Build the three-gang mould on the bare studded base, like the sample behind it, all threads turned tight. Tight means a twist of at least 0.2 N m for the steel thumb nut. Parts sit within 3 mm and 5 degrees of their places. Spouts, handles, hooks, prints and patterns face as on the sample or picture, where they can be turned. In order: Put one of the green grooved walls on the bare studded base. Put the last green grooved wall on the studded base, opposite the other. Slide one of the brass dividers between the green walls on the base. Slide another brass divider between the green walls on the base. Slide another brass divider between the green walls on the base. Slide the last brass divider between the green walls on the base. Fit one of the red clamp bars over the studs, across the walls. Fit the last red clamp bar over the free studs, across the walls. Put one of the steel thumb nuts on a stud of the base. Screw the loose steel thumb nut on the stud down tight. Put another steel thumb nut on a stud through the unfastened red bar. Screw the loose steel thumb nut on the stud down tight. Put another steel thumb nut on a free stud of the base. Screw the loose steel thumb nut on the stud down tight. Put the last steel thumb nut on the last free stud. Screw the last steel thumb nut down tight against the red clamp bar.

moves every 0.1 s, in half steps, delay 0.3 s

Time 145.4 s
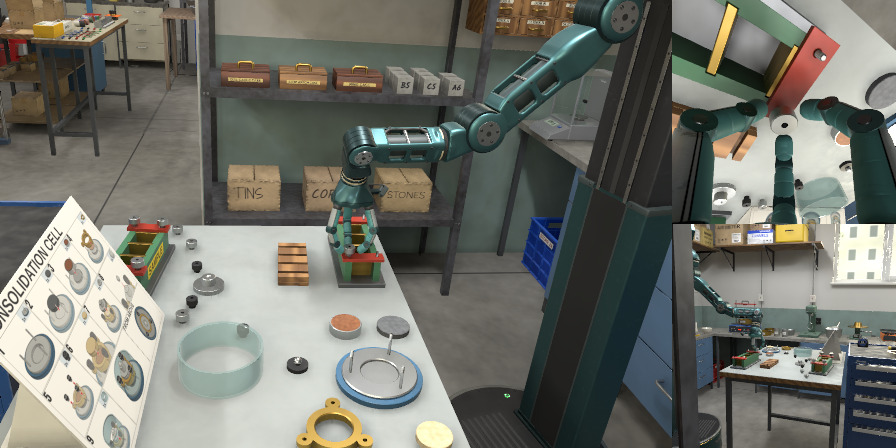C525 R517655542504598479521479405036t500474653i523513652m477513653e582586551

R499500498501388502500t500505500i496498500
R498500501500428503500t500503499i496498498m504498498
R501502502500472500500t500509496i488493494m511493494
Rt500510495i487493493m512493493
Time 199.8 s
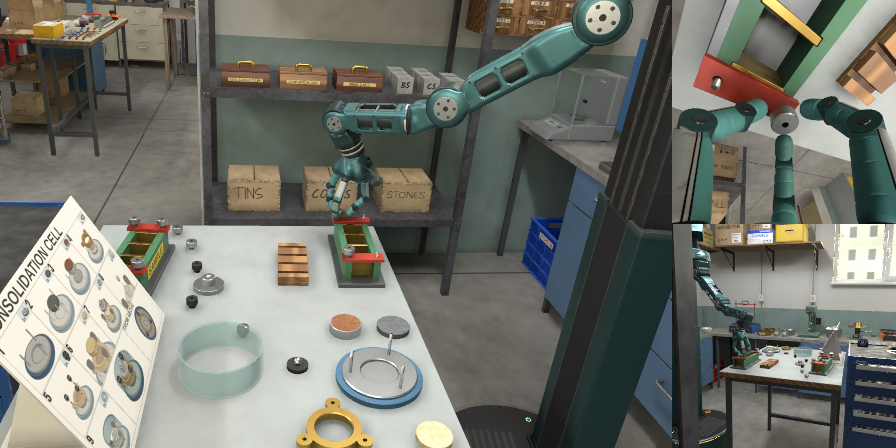C525 R512655592480598494406479473036t500473653i523513653m477513653e567578571

R498500501500380500500
R498500501501378502500
R497500500501378502500
R499500498500380500500t500504500i497498500m503498500
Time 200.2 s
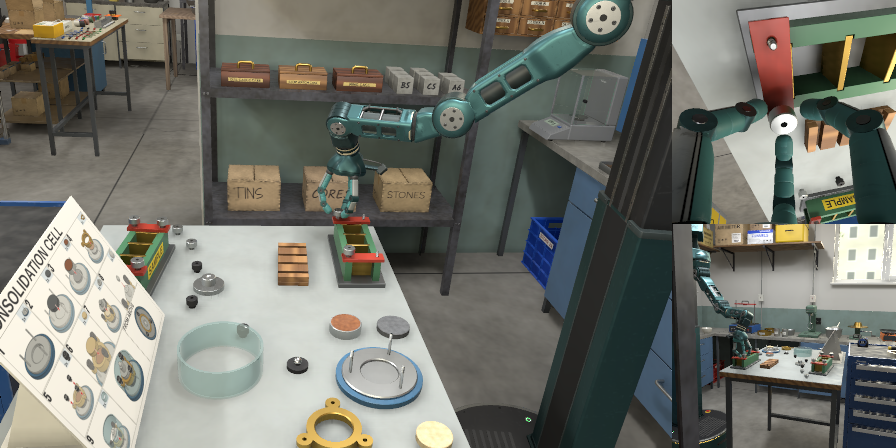C525 R512655592492598480461479410036t500473653i523513653m477513653e571583568

R499500498500378500500t500505500i495497500m505497500
R498500501501390502500t500505500
R498500501501432502500t500502499i497498499m503498499
R500500500t500507497i491495496m509495496
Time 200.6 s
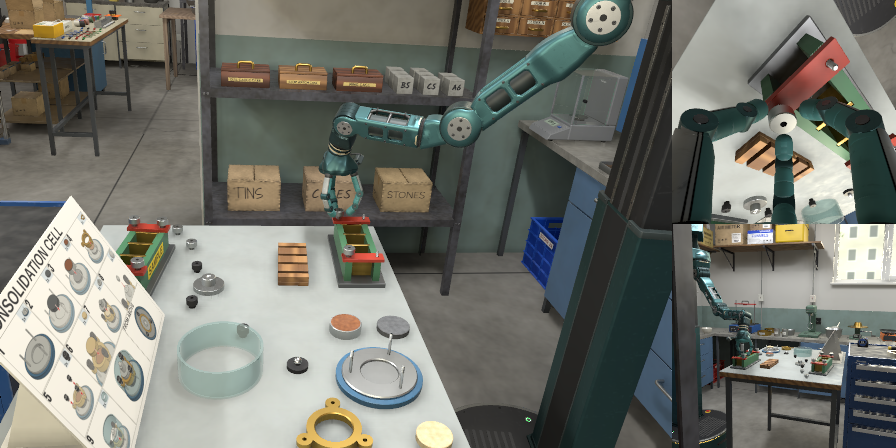C525 R512655592511598481545478413033t500475653i521512653m478512653e576588567

Rt500512495i486492492m515492492
Rt500514495i483490491m517490491
R501500502500512500500t500513495i483490491
R503500500500554500500i484491491
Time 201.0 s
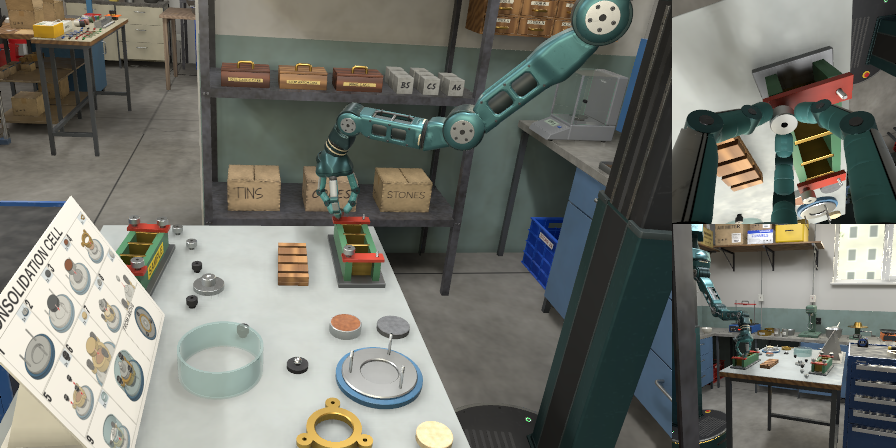C525 R512655592517598487576479439023t500480652i517510652m483510652e578590567

R504500499499598498500t500511495i486492492m515492492
R506500501499618498500t500510496i487493494m513493494
R506500501500622500500t500509496i489493494m511493494
R504500499502622499500t500508497i489494495m511494495
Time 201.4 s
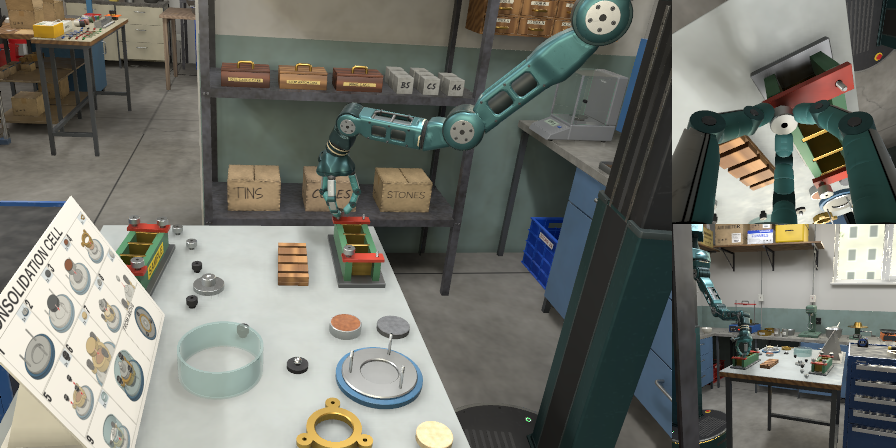C525 R512655592512598483558479421021t500481652i516509652m484509652e578589567

R503500498500622497500t500507497i490495495m510494495
R503500498499620498500i491495496
R503500498500622500500t500507497m509495496
R503500498500620500500t500506497i492496496
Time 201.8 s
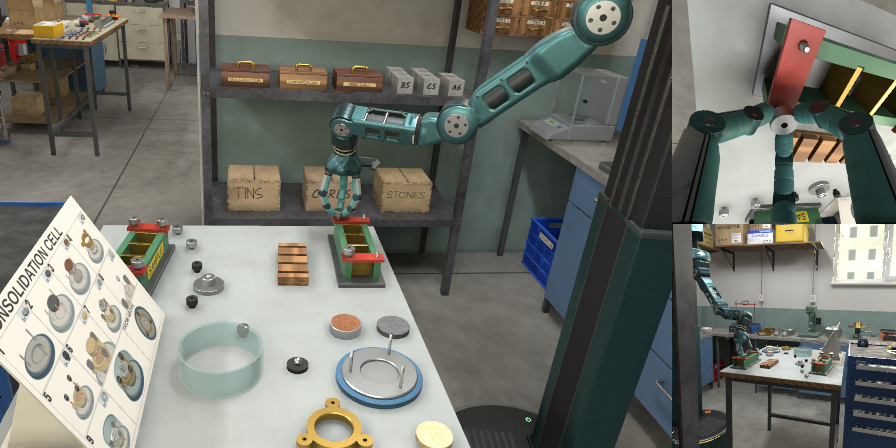C525 R512655592495598480476479405022t500481652i516509652m483510652e574586567

R502500496499620498500m508495496
R502500496499622498500
R500500497500620500500t500507498i491495496m509495496
R500500497500620500500t500508497i489494495m511494494
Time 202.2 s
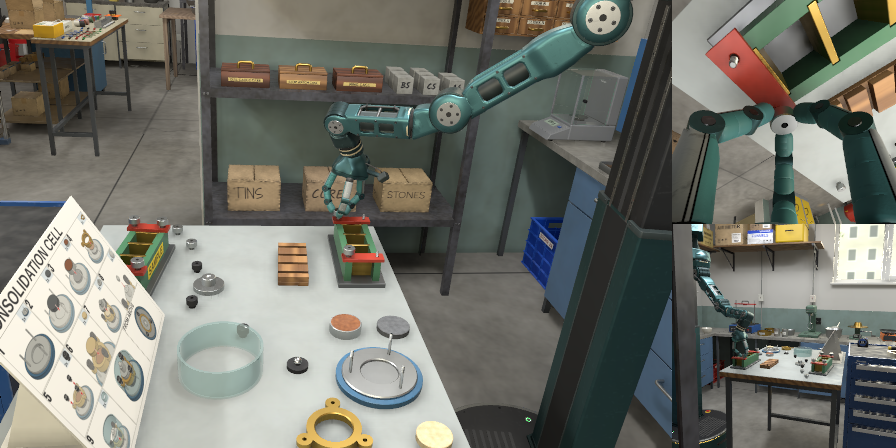C525 R512655592481598491412479458022t500480652i516509652m483510652e569581569

R499498498500620500500t500509496i488494494m512493493
R499500498500622500500t500508496m512493494
R499500498500622500500t500508497i490494495m510494495
R497500500500622500500t500507497
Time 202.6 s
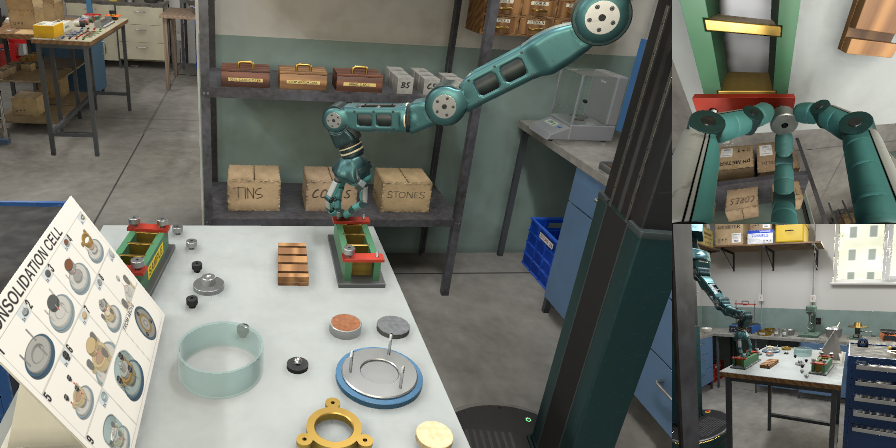C525 R512655592481598509412479542022t500481652i516509652m483510652e567577572

R497500500500620500500t500508497i489494495m511494495
R498500501501620502500
R498500501501620502500
R498500501501622502500
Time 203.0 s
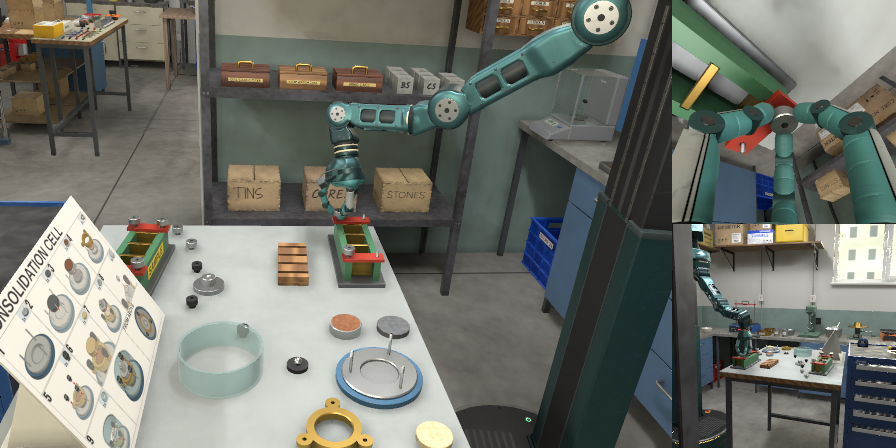C525 R512656592496598520476479595022t500481652i516509652m483510652e569580573

R500500503501622502500t500507497i490495495m510495495
R500500503501622502500
R500500503503622500500i491495496m509496496
R501500504503622500500t500507497m508496496
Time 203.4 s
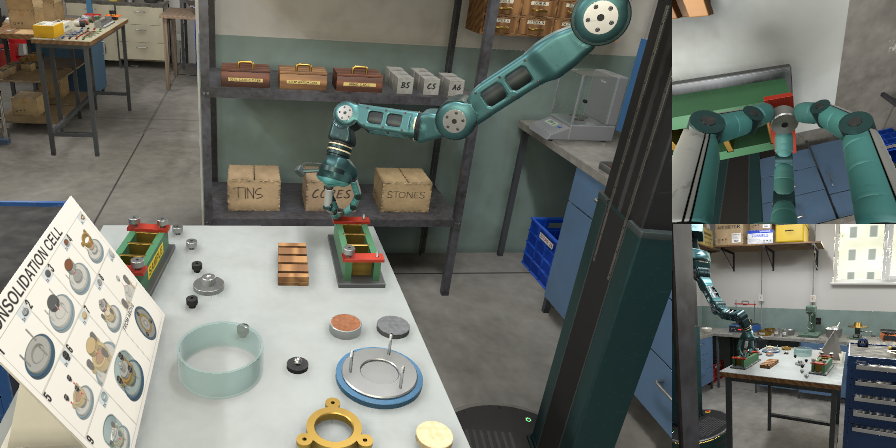C525 R512656592514598516558479579022t500481652i517510652m483510652e574585572

R501500504503610500500t500505498i494497497m506497497
R501500502503570500500t500501499i498499499m502499499
R500500500503516500500t500499500i501500500m499500500
R502500499503452500500t500499500i501501500
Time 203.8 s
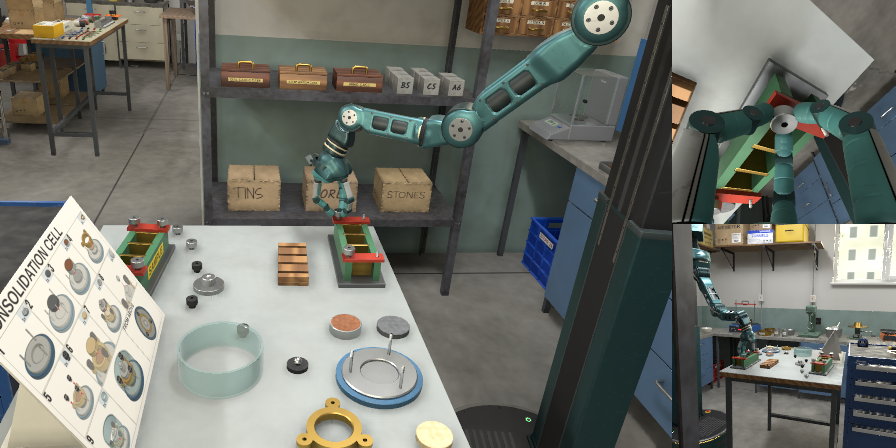C525 R512656592522598500597478506022t500480652i517510652m483510652e578589570

R502500499503410500500t500498500i501501500m498501500
R500500500501418502500t500498500i502501500m498501500
R499500498498442501500t500497500i503502500m496502500
R500498500500458500500t500498500
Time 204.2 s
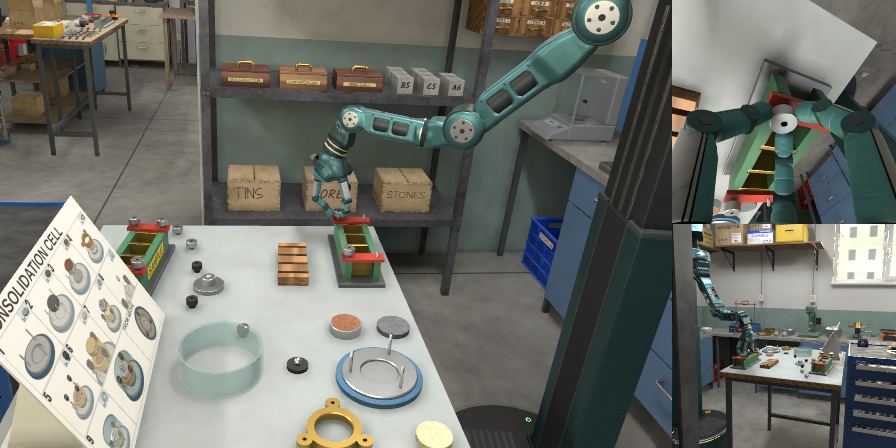C525 R512656592521598502597479509025t500478652i518511652m483510652e578590569

R501498502500460500500t500498500i503502500m497502500
R502500499500460500500
R502500499500454500500t500499500
R502500499500424500500
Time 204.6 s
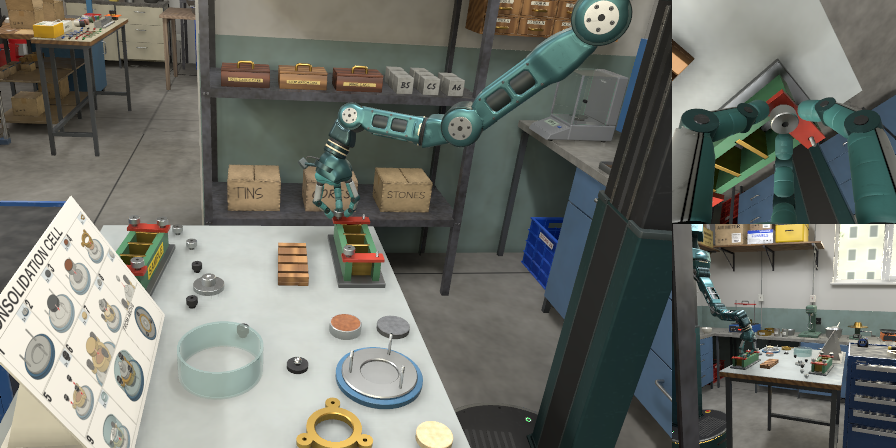C525 R512655592518598510585479549032t500475652i521512652m479512652e577588570

R503500500500396500500
R503500500500382500500
R503500500499378498500
R502500499499378498500
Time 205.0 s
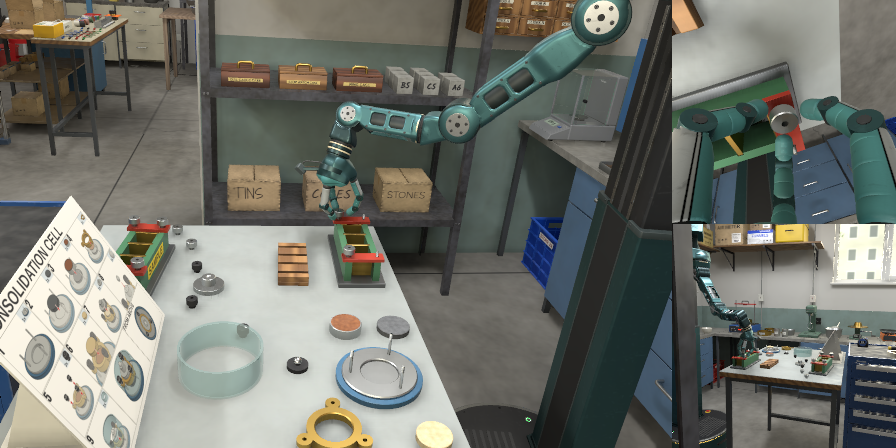C525 R512656592512598518554479582035t500474652i523513652m478513652e576587571

R502498499500380500500
R503498500500380500500
R501500502500378500500t500499500
R501500502500378500500
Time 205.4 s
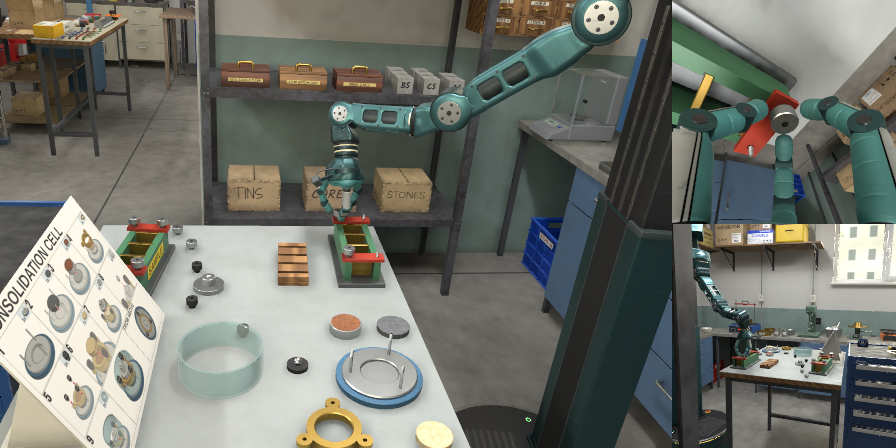C525 R512656592494598520471479593035t500474652i523513652m478513652e571581573

R501500502499378498500
R500498500499380498500
R498498501500378500500
R501502502500380500500
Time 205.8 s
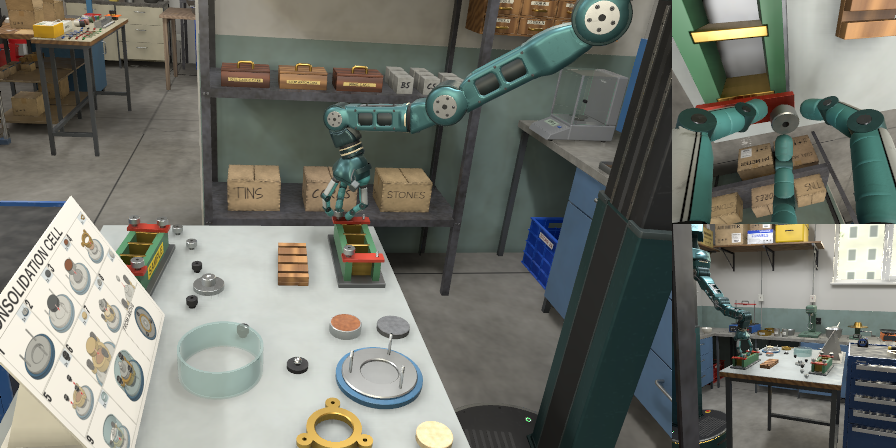C525 R513656592481598508409479537036t500473652i523513652m478513652e568578573

R498500501500380500500
R498500501500378500500
R498500501500378500500
R498500501500378500500
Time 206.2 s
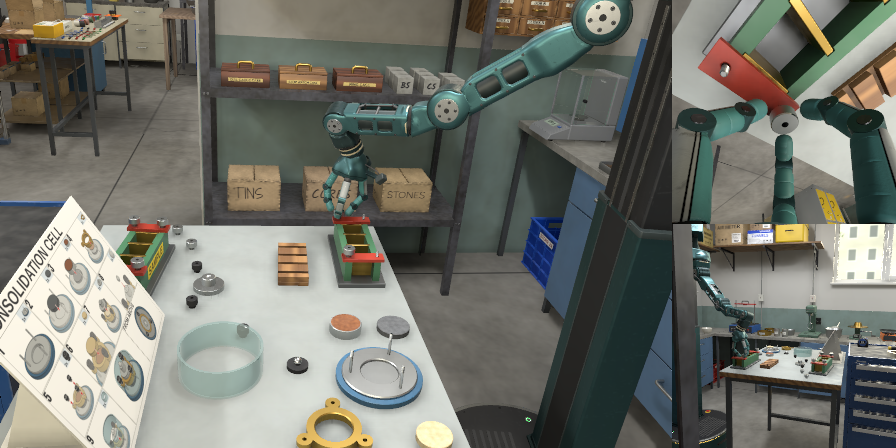C525 R512656592482598490414479453036t500473652i523513652m478513652e568579570

R497500500501378502500
R497500500501380502500
R499502498500380500500t500502500i497498500m502499500
R499500498500378500500t500504500i496498500m503498500
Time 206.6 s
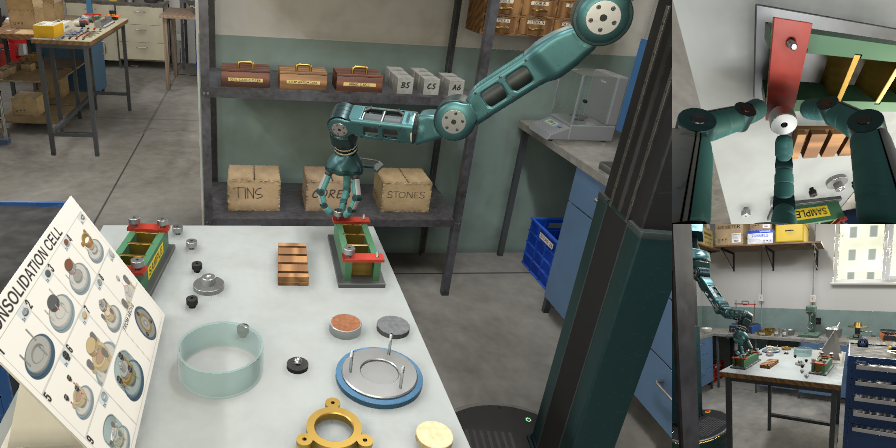C525 R512655592497598479482479404036t500473652i523513652m478513652e572584568

R500500500500390500500i496498500
R498500501501432502500t500504500i496498500m504498500
Rt500499500i499500500m500500501
Rt500507497i490494495m510494496
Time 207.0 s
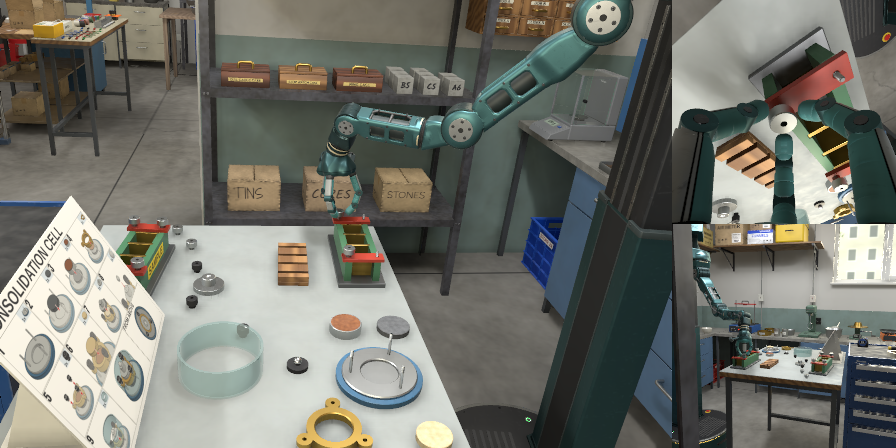C525 R512656592514598484563478425031t500476652i520512652m479512652e577589567

Rt500516493i480488488m520489489
Rt500521490i474485483m526485483
Rt500513495i482490490m517490490
R503498500499530498500t500510495i484491491m515491491
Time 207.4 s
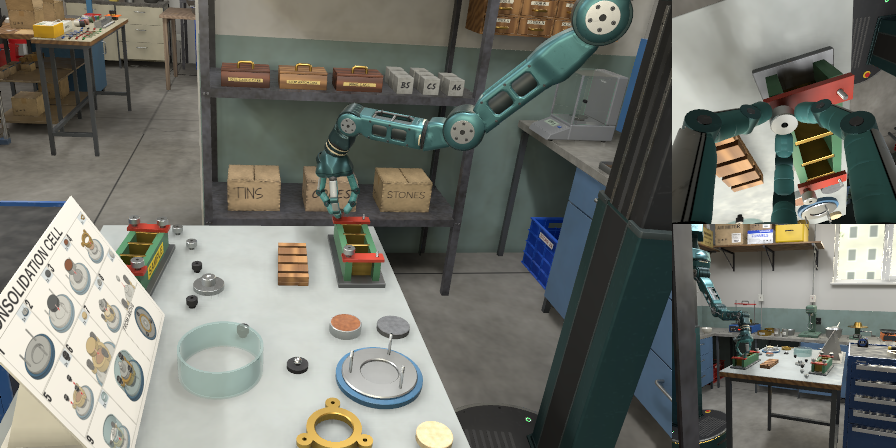C525 R512656592517598487576479439023t500480651i517510651m483510652e578590567

R503498500499578498500t500510496i485491492m514492492
R504500502500610500500t500509496i486492493m513492493
R506498501500620500500
R504498499500622500500t500511496i485491492m515492492
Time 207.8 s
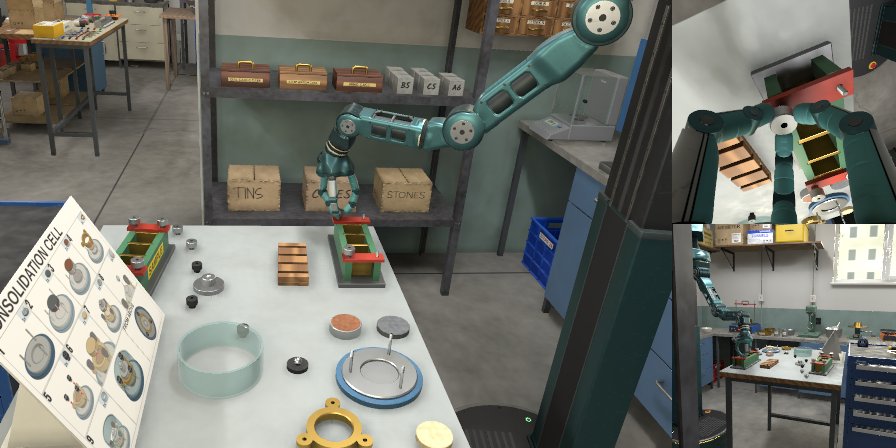C525 R512656592515598484566479428021t500480651i516509651m484509651e578590567

R504500499500622497500t500512495i483491491m517491491
R504500499500622497500t500513494i482490490m518490490
R503500498500622500500t500512494i483491490m517491490
R503498498500620500500t500511495i484491491m516491491
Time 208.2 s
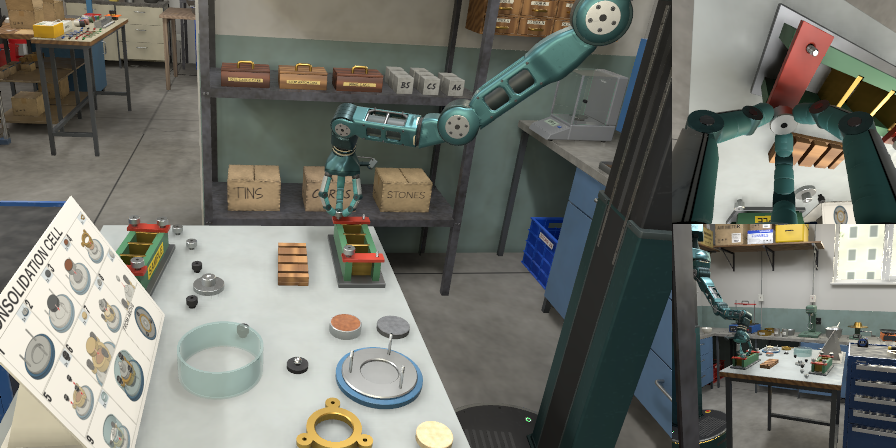C525 R512656592497598479487479403021t500481651i516509651m483510652e575587567

R503498498500620500500
R502500496499620498500t500510496i485492492m515492492
R500498497499620498500
R500498497500620500500i485492492
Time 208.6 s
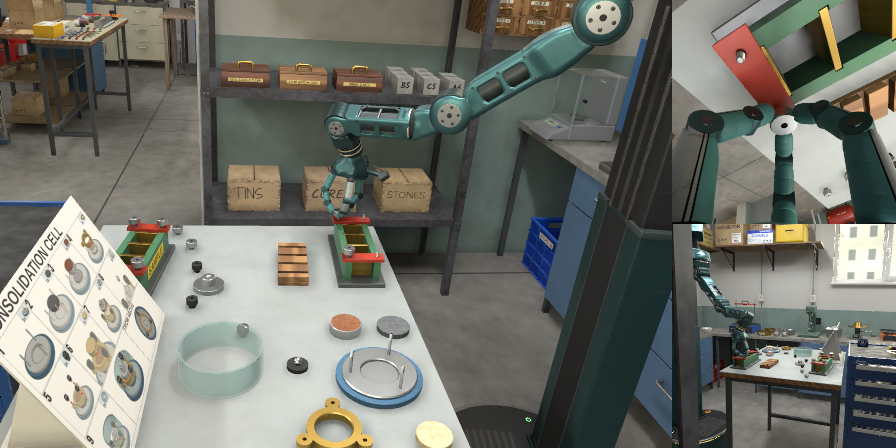C525 R512656592482598489417479449021t500481651i516509651m483510652e570581569

R500500497500622500500i485492492m515492492
R500500497500622500500i486492492m514492492
R499498498500620500500
R499500498500620500500
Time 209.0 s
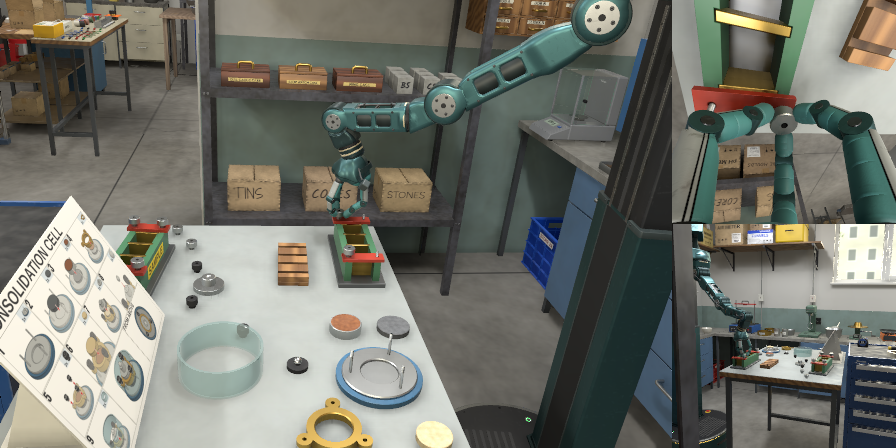C525 R512656592481598507407479532021t500481651i516509652m483510652e567577572

R497500500500622500500
R497500500501622502500t500509496i486493493m513493493
R498500501501622502500i486493493m513493493
R498500501501620502500i486493493m513493493
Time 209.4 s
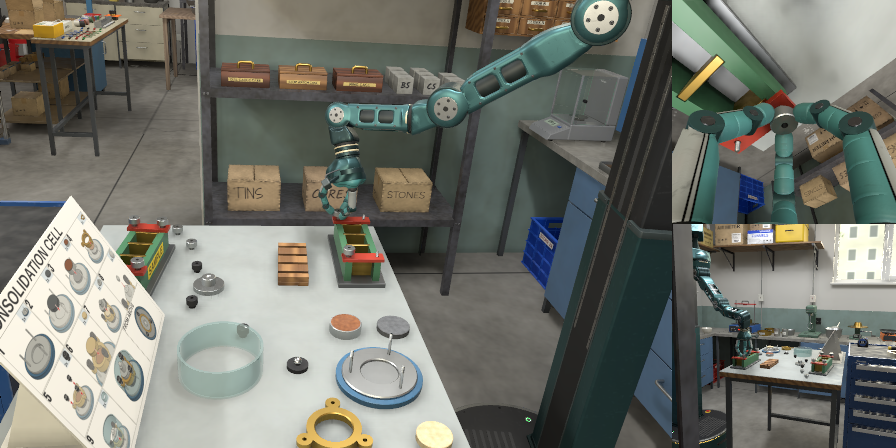C525 R512656592494598519465480592021t500481651i516509652m483510652e569579573

R498500501501620502500i486493493m513493493
R500500503503622500500i486493493m513494493
R500500503503622500500
R500500503503622500500i486493493m513494493
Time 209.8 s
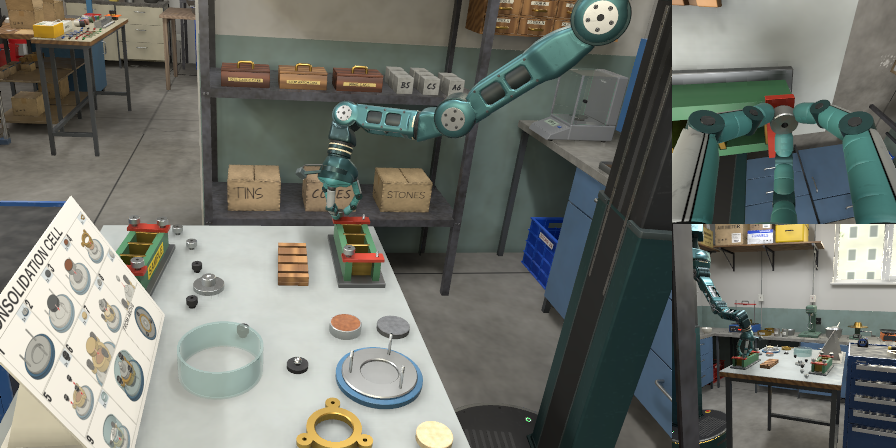C525 R512656592512598517548479585021t500481651i516509652m484510652e574584572

R502500503503622500500t500509496i486493493m513494494
R501500502504592502500t500504498i493497497m506497497
R501500502504546502500t500501500i500500501m499500500
R502498499503484500500t500499500i501501500
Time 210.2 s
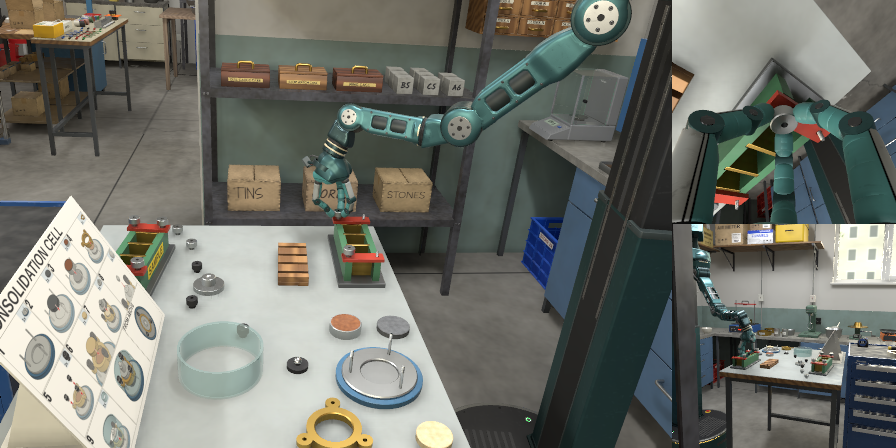C525 R512656592522598502596478516021t500481651i516509652m484509652e577588570

R502500499502424499500t500499500i501501500m499501500
R502500499502388499500t500498499i502501499m498501500
R500500497501378502500t500498499i503502499m497502500
R502500499500378503500
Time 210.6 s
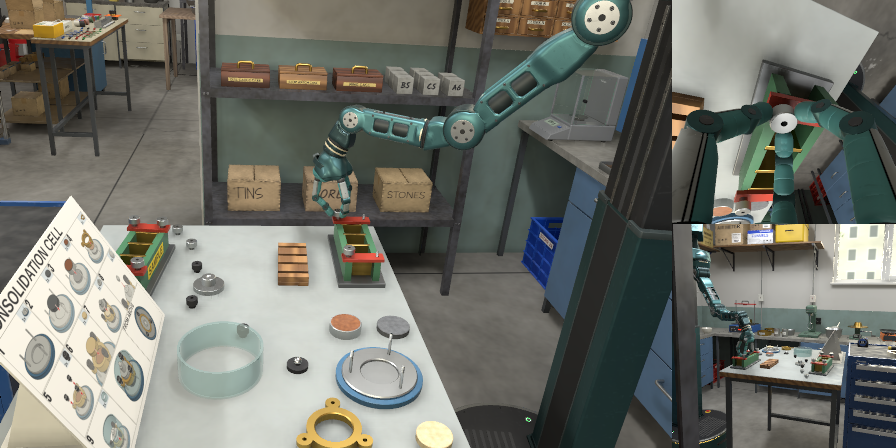C525 R512656592521598499598479499025t500478652i518510653m483510652e578590569

R502500499498378501500t500499500i502501500m498501500
R500498500500378500500i502501500m498501500
R500500500500378500500t500499501i502501501
R501500502500380500500t500498501m498501501
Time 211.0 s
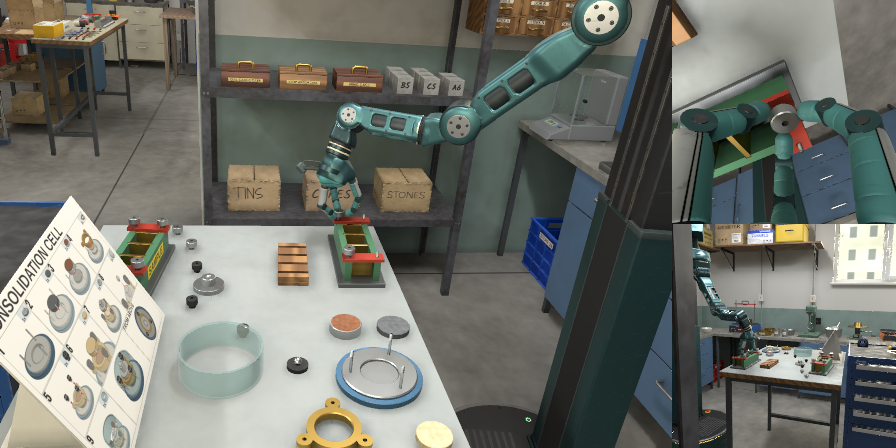C525 R512656592514598516563479575031t500476651i521512651m480512652e577588571

R503500500499380498500
R503498500499380498500
R503498500500378500500
R501500502500378500500
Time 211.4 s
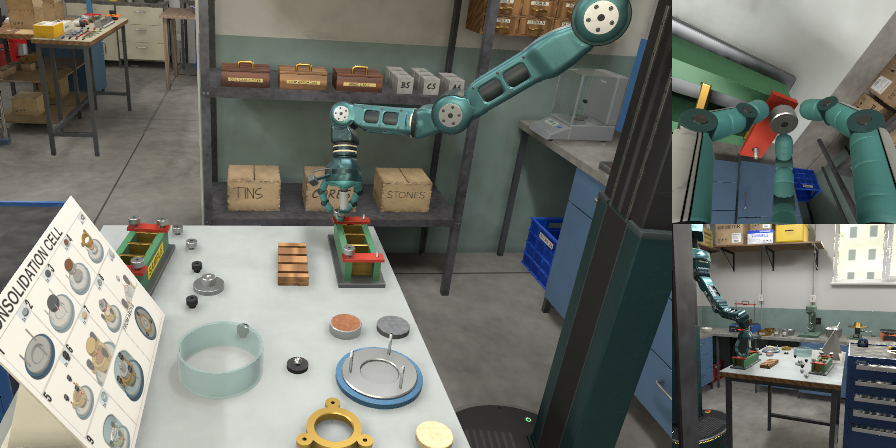C525 R512656592496598521482479596034t500475652i522513652m478513652e572582573

R501500502499378498500
R498498501499378498500
R501500502500378500500
R501500502500380500500
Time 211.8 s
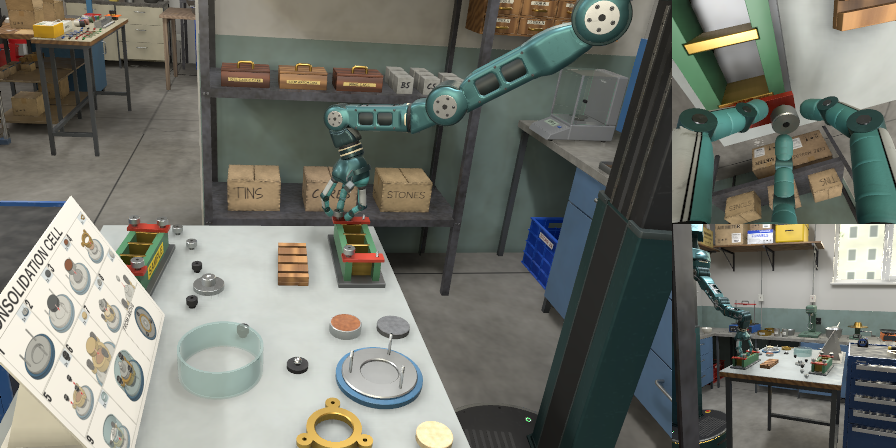C525 R512656592482598510414479546035t500474652i523513652m478513653e568578573

R500500500500380500500
R498500501500380500500
R498500501500378500500
R498500501500378500500
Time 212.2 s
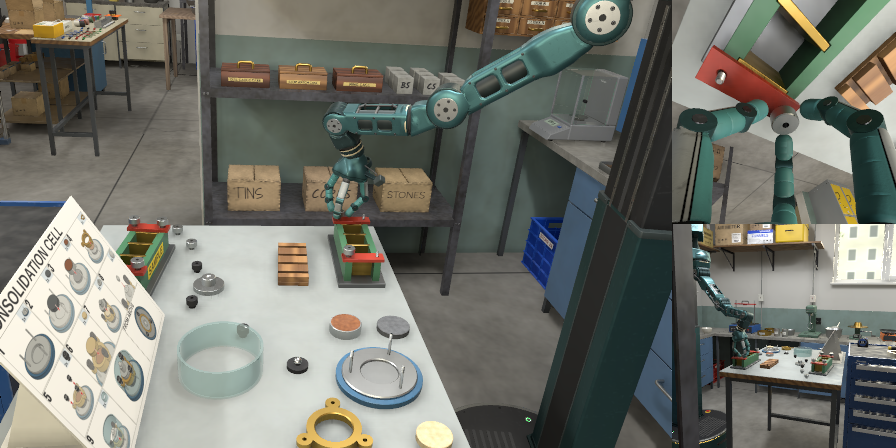C525 R512656592481598492409479463035t500474652i523513652m477513653e568579571

R497500500500378500500
R497500500500380500500
R497500500501380502500m501499500
R499500498500380503500t500504501i496498500m505497500
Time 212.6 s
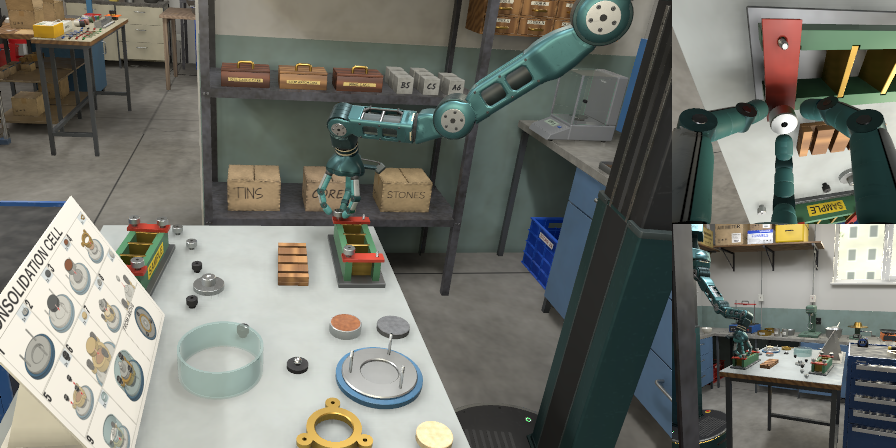C525 R512656592495598479472479406035t500474652i523513652m477513653e572584568

R500500500500378500500
R498500501500408500500t500505500i496498500
R498500501501458502500t500504498i496498498m505497498
Rt500509496i489494495m512493494
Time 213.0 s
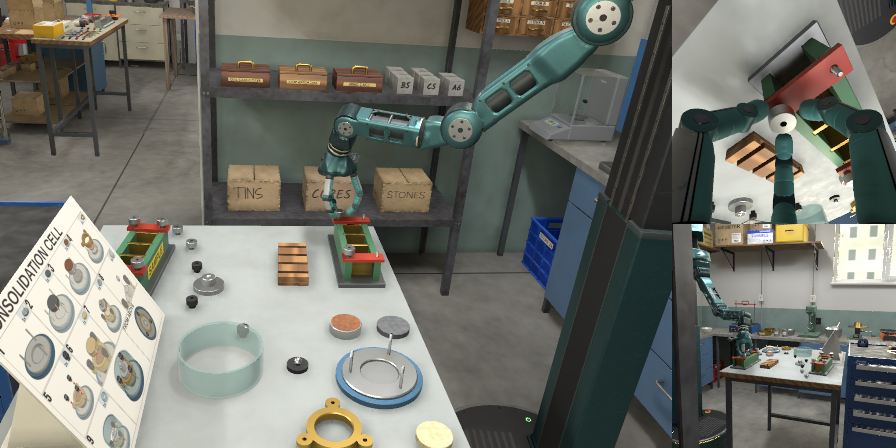C525 R512656592512598482554478419031t500476653i521512652m480512653e576588567

R503500500500500500500t500509496i489494495m512493494
Ri490494495m512493494
Rt500508497i490494495m512493494
hold
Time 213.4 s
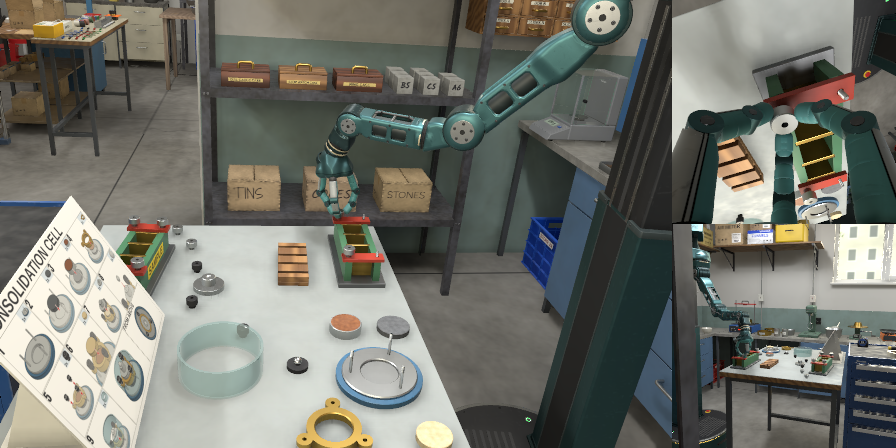C525 R512656592516598487576479439022t500480651i517510651m483510652e578590567

R501500502500510500500
R503500500500554500500i491495496
R506500501499598498500
R506500501499618498500m511494495
R506500501502620499500i490494495m512493494
R504500499502620499500t500509496i489494495m513492493
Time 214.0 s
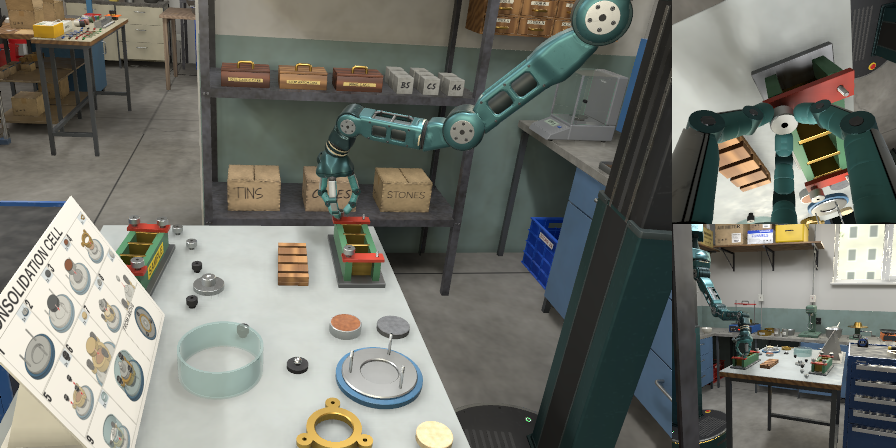C525 R512656592514598484565479427022t500480652i517510651m483510652e578589567

R504500499500622500500t500510496i488493494m514491492
R503500498499622498500
R503500498499620498500m514492493
R502500496499620498500
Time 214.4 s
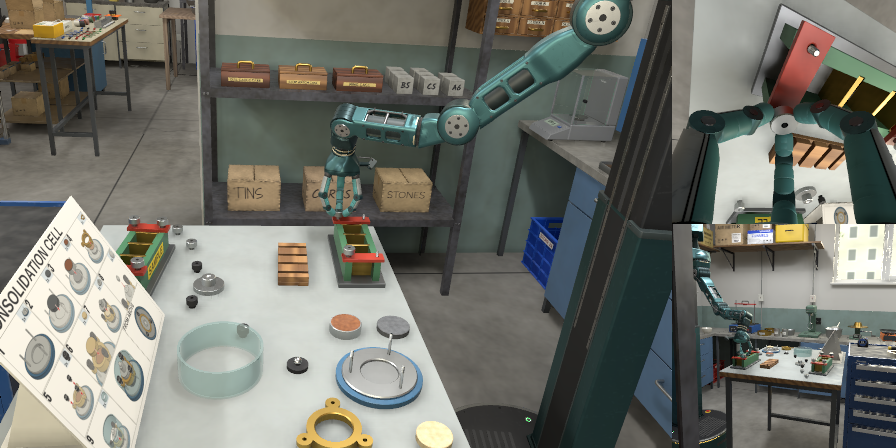C525 R512656592497598479487479403022t500480652i516510651m483510652e574586567

R502498496500620500500t500509497i489494495m513492494
R502500496500620500500
R500500497500622500500
R499500496499620498500t500507497i491495496m511493494
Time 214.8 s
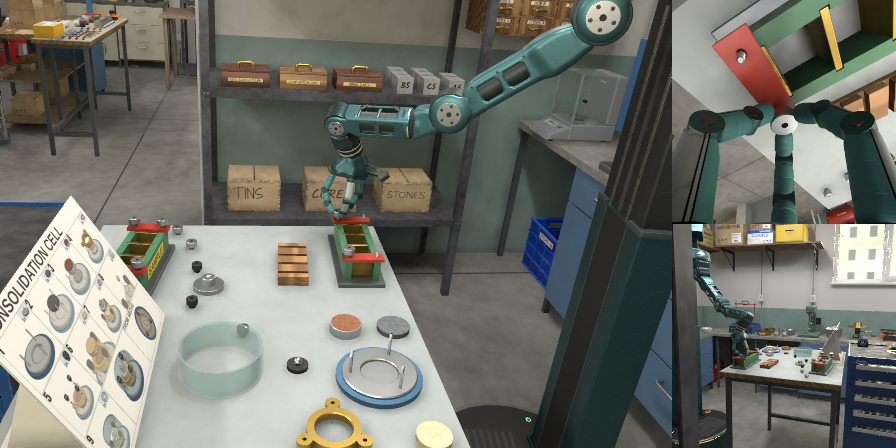C525 R512656592482598489417479449021t500481652i516509651m484510652e569580570

R498500497499620498500t500506497i492496496m509494495
R498500497500620500500t500504498i494497497m508495496
R499500498500622500500i495497498m507495497
R497500500500622500500i494497498m507495496
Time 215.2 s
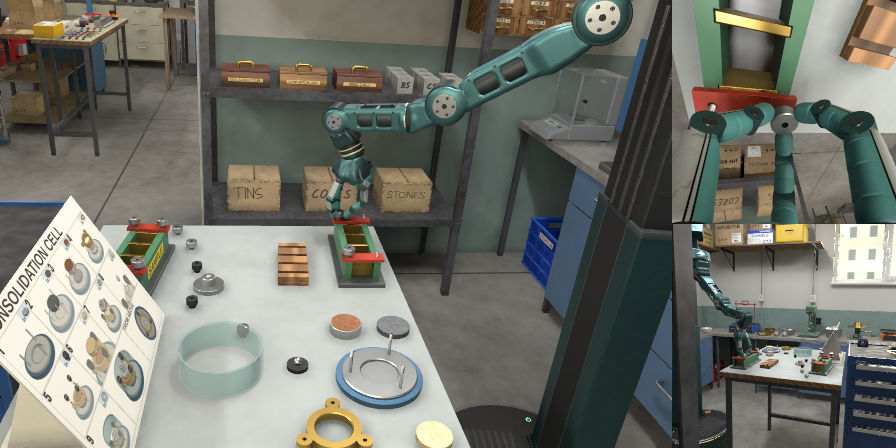C525 R512656592481598507408479532022t500481652i517510651m483510652e567577572

R497500500500620500500t500506497i492496496m509494495
R497500500501620502500m509494495
R498500501501622502500m509494495
R498500501500620500500t500507497i490495495m511493494
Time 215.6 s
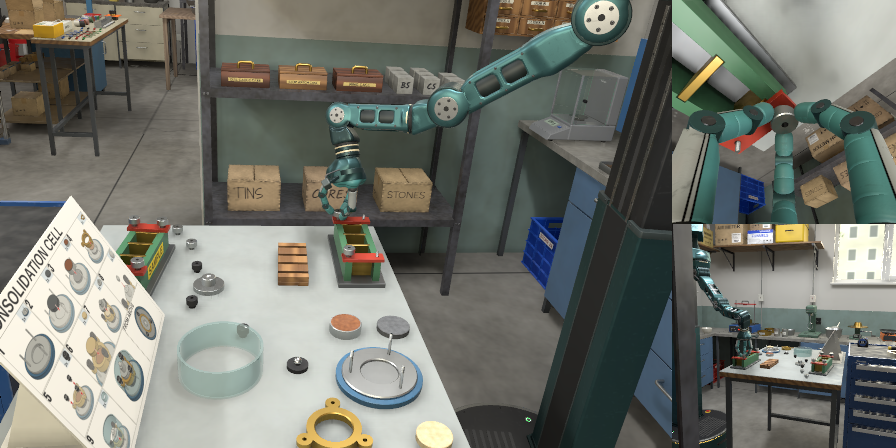C525 R512656592494598520466479592023t500480652i517510652m483510652e569579573

R498500501500622500500t500510496i488493494m513492493
R500500503501622502500i487493493m514491492
R500500503501620502500t500511495i487492493m515491492
R501500504500620500500m514491492
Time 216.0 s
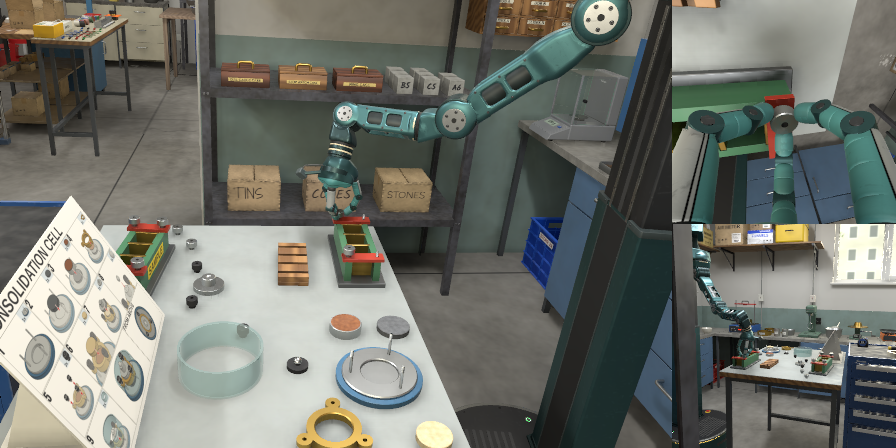C525 R512656592511598518549479585022t500480651i517510651m484509652e574585572

R501500504500610500500t500507497i491495496m510494495
R501500502500570500500t500502499i497499499m503498499
R500498500502516499500t500499500i501500500m499500500
R502500499502452499500t500499500i501501500
